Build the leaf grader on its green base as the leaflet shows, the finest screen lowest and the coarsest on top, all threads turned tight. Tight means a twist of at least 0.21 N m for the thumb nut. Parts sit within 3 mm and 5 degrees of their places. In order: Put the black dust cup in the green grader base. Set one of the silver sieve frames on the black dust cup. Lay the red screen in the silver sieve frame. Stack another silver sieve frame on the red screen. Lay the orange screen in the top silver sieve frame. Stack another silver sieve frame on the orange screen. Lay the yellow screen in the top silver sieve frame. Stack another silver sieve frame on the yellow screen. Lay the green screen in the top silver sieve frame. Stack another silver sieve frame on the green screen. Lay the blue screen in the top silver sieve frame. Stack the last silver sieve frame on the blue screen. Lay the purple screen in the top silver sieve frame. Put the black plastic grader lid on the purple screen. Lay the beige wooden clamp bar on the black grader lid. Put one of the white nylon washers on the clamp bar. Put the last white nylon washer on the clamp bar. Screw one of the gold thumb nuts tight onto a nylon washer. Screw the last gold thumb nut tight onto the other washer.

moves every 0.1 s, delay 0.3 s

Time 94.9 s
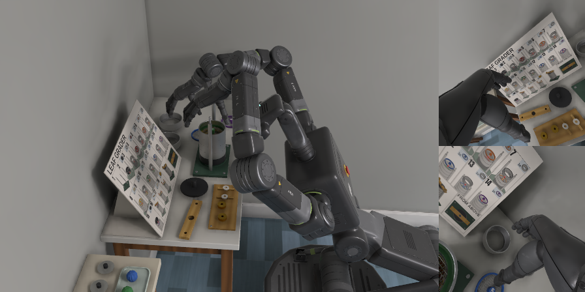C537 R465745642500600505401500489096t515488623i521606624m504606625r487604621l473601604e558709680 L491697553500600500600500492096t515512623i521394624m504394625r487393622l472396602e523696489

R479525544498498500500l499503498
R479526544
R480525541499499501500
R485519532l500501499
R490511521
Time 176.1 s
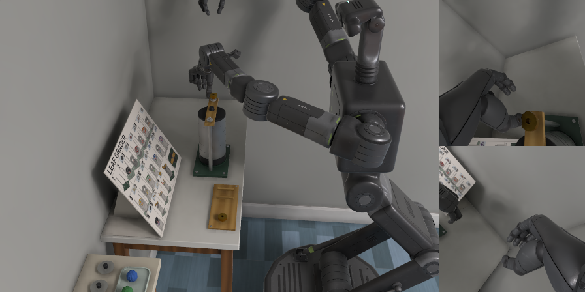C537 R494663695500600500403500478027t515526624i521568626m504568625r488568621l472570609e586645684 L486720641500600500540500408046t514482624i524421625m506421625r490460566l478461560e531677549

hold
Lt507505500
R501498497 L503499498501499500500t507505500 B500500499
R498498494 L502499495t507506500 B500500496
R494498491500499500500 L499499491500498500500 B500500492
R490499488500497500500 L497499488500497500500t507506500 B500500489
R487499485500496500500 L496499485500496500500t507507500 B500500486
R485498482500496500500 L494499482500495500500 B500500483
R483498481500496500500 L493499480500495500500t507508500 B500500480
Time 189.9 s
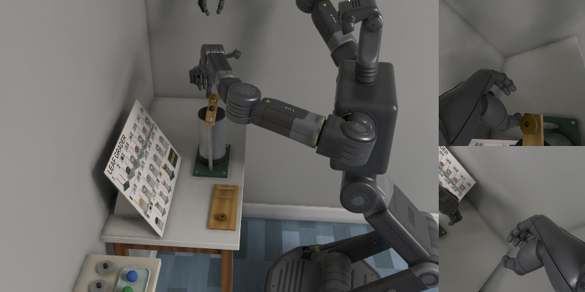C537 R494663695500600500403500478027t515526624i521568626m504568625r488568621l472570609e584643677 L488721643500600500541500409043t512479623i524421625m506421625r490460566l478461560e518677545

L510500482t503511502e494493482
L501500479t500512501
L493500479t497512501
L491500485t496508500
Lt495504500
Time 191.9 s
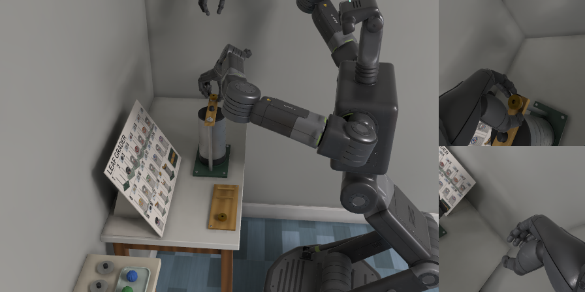C537 R494663695500600500403500478027t515526624i521568626m504568625r488568621l472570609e584643677 L494721632500600500580500439035t515479624i523429625m506428624r490460565l479461559e516671537

Lt500505501m500496501l500500501
Lt501508502r500500502l500500501
Lt500503501i500498501m500505501
Li500499500m500512500
Lt500499500i500499500m500512500
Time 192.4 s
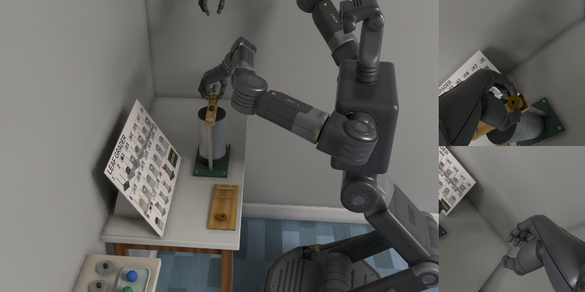C537 R494663695500600500403500478027t515526624i521568626m504568625r488568621l472570609e584643677 L494721633499600500600501492030t515475624i524430625m506430625r490460565l478461559e522673550

Lt501490498i500504499m500502498
Lt502472493i499513498m500507495r500500497l500500498
Lt504459483i498521494m499514491
Lm499516492r500500497l501500497
Lt505461481i498518494m499519490r500500497
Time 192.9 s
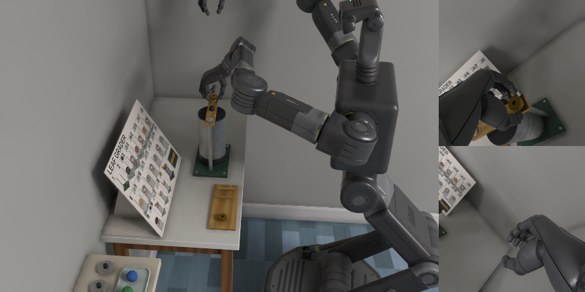C537 R494663695500600500403500478027t515526624i521568626m504568625r488568621l472570609e584643677 L494721632499600499600501492029t515477624i524428625m506437626r490460566l479461559e522673550

L499498499501510500500r500500497l501499498
L498498499501531500500r500500497l501500498
L498498499501549500500r500500497l500500498
L499498499500556500500
L499498499501549500500m500517491r500499497l500500498e487513471
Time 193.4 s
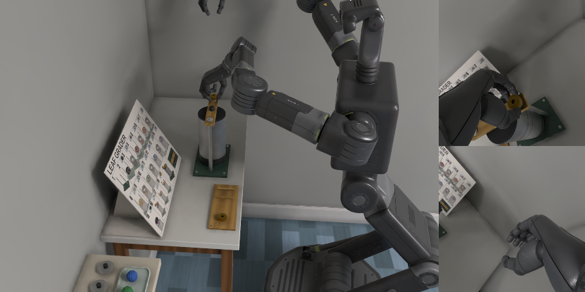C537 R494663695500600500403500478027t515526624i521568626m504568625r488568621l472570609e584643677 L495721633500600499599500487019t515470624i525434624m505437624r490460562l479460556e521673549

L500498500501529500500
L501497500501511501500
Lt498463481i497519493m501515493r499499499l500499499
hold
L501498500501502500500
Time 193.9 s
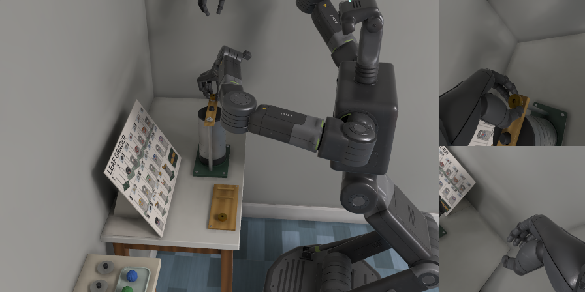C537 R494663695500600500403500478027t515526624i521568626m504568625r488568621l472570609e584643677 L494721632500600500564500423018t521470624i524434625m505439623r491459558l479460553e514678534

L502498501501514500500t497463481r500499499l500499499
L502498501500529500500
L502498501501527500500
Lt496463481r500499499
L502498500501504500500
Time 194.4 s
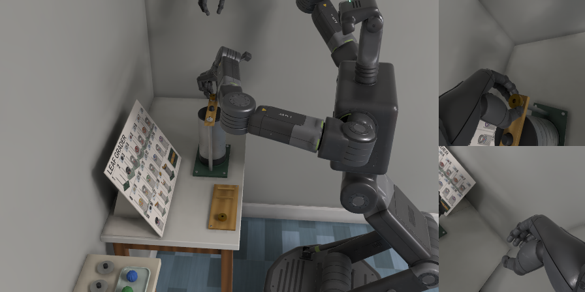C537 R494663695500600500403500478027t515526624i521568626m504568625r488568621l472570609e584643677 L494721632499600500558500418019t521470623i525434625m506438624r490458557l478459552e513679533

hold
hold
L503498500500514500500t494463481
L503498500500524500500
L503498500501520500500
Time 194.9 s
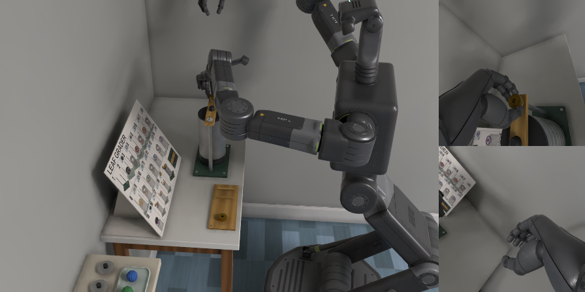C537 R494663695500600500403500478027t515526624i521568626m504568625r488568621l472570609e584643677 L494721632500600500538500407019t520470623i525434625m506438624r490457556l478459551e513682532

L503498500501509500500
hold
Lt493463481m500515493
hold
L503498500500499499500t496480493i498510497m500508497
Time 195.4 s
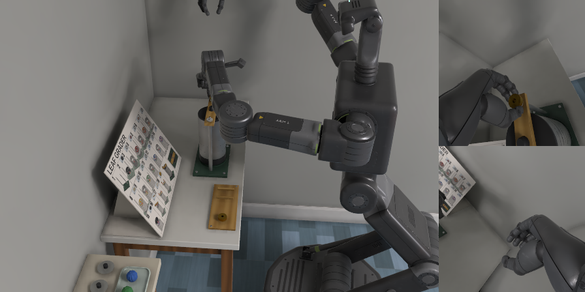C537 R494663695500600500403500478027t515526624i521568626m504568625r488568621l472570609e584643677 L494721632500600500517500401019t520470623i525434625m506438624r490457556l478459551e513685532

L503498500500492499500t501500500i500500501m500501500
L503498500500490500500t500501500i500499500m500499500e501492498
Lt500501500i500498500m500498500
L503496499t500501499i500498499m500498499
L503491499t500501500i500497500m500498500
